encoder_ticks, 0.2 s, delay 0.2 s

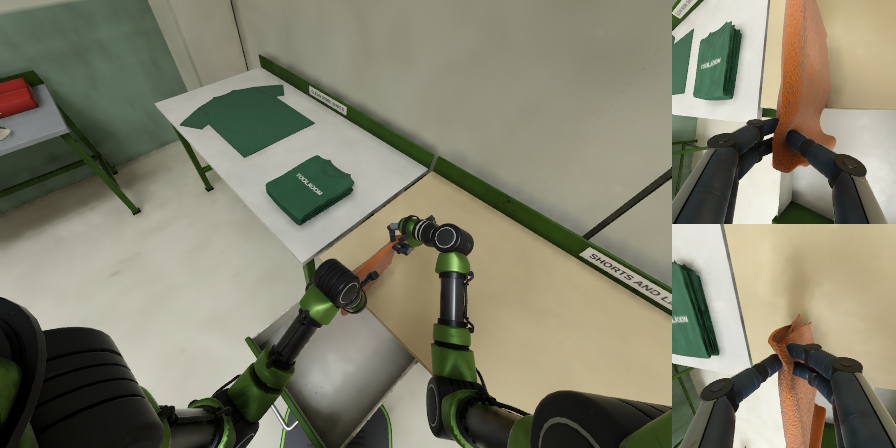R joints 4 5 106 45 -67 130, 594 -148 1007, 29 24 -93, -65 -66 -37, 4, tips 0 -10 142, 12 10 145, -12 13 145. L joints -37 -5 122 11 -101 73, 439 1 1007, 62 9 -78, -59 -60 -54, 4, tips 0 10 143, 12 -11 147, -12 -11 146. Torso joints 729. Base. Head 4 53. Camera 107 6 1727, 60 5 -80, 8 -100 0
2091,2104,3255,2557,1285,3523,4,0,-10,142,12,10,145,-12,13,145,1625,1993,3440,2177,895,2883,4,0,10,143,12,-11,147,-12,-11,146,729,0,0,2048,2098,2649

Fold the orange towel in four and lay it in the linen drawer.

2089,2103,3256,2557,1287,3524,0,0,9,133,12,-7,137,-12,-4,138,1627,1989,3444,2177,895,2880,0,0,-12,132,12,9,137,-12,8,137,729,0,0,2048,2098,2649
